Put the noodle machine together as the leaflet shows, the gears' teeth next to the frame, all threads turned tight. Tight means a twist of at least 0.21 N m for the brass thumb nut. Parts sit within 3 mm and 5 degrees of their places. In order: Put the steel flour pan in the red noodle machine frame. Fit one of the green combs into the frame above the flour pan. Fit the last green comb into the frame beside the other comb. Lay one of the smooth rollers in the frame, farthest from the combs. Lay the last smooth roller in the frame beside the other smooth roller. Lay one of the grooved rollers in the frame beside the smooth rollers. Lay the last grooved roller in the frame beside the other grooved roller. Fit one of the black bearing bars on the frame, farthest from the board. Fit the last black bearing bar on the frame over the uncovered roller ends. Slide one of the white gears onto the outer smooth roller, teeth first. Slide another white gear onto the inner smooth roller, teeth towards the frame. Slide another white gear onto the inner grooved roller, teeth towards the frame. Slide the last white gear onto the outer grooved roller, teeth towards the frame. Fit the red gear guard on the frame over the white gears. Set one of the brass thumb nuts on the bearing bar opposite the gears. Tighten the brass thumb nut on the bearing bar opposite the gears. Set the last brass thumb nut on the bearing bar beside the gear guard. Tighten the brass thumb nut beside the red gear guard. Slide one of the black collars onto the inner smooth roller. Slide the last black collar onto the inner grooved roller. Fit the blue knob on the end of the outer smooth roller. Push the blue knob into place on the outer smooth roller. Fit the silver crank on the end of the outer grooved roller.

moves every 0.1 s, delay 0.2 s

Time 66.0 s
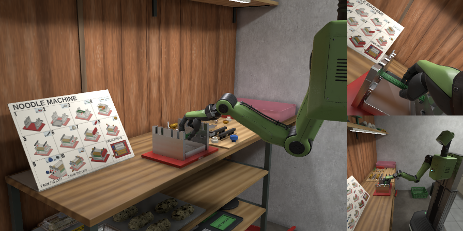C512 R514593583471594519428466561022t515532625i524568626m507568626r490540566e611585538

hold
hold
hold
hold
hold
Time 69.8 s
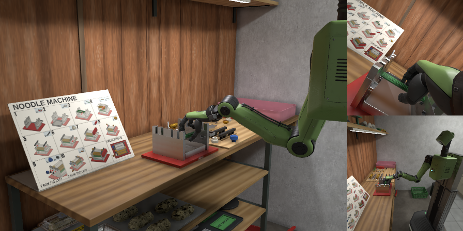C512 R514593583467592521428461558027t514525625i524567625m506567625r490540566e613585538

R499500501501499502500
R499500501501499502500m500500501
R499501501502499502500m500501501
R499501500502499502500m500502500
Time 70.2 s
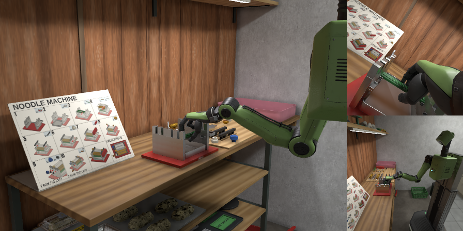C512 R514593583465591522429458556027t514525625i524568626m506566625r490540566e614586538

R499501500502499502500
R499501501502499502500
R499501501502499502500
hold
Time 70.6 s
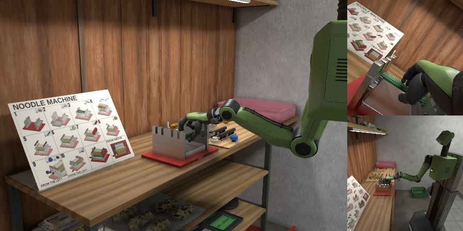C512 R513594584461589524429454554028t514525625i524568626m506568625r490540566e616586538

R499500500501499501500
R498500501502499502500
R499501501502499502500
hold
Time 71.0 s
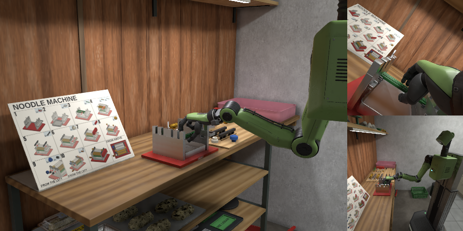C512 R512594584459588526429452552028t514525625i524568626m506568625r490540566e616586538

hold
hold
R499501500
Rt501505499i500494499m500496500
Rt501506499i500493499
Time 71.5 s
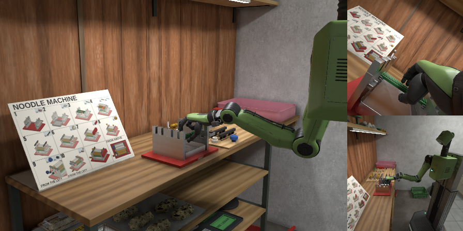C512 R512594584458587526429450550028t514525625i524568626m506568625r490540566e617586538

R499500500t500505500i500494500m500495500
Rt500503500i500496500m500495500
Rt500503500i500495500m500495500
Rt500504500i500495500m500495500
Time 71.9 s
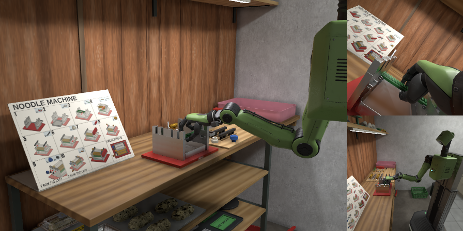C512 R512594584458587526429450550017t515531624i524562625m506563625r490540566e617586538

Ri500499500m500495500
Rt500499500m500495500
Rt500503499i499496499m500499499
Rt501509497i499493498m500497497r500500498
Rt501515495i498491497m499495496r500500497
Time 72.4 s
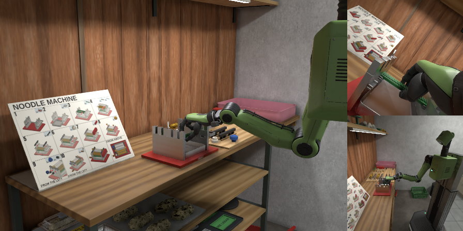C512 R512594584458587526429450550012t515532625i524559626m506558626r490540566e617586538

Rm499494497r500500497
Rr500500497
Rr500500497
Rr500500497
Rr500501497
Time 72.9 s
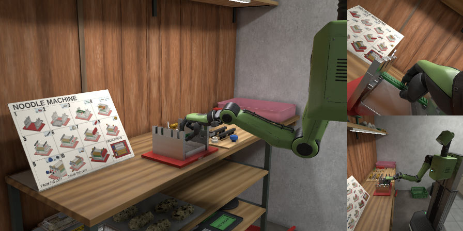C512 R512594584458587526429450550009t515534624i523558626m506558625r490540563e617586538

hold
Rr500501498
R501499500500500499500
R501499499499501498500t501513496r500501498
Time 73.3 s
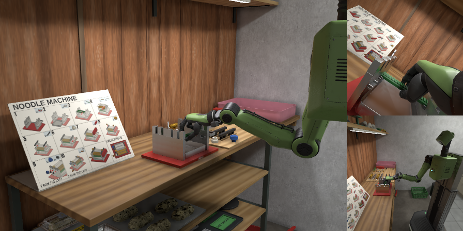C512 R512594584458587526429450550009t515534624i523558626m506558625r490541558e617586538

R501499499498501497500
R501499499498501497500
R501499499498501497500
R501499498498501496500
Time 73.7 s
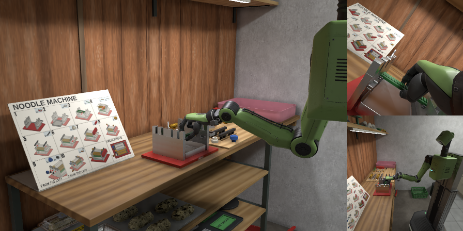C512 R512594584461588525429453552009t515534624i523559626m506558625r490542556e616586538

R501499498499501496500
R502499498499501497500
R502500499498501497500
R501500499498501497500
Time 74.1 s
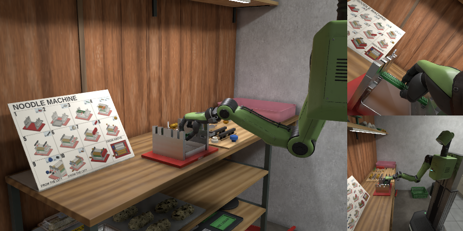C512 R512594584465591524427458554009t515535624i523559626m506559625r490542556e613585538

R501500499498501496500
R501500499498501496500
R501500499498501497500t501510497i499489497m500492497r500501500
R502500499499501497500
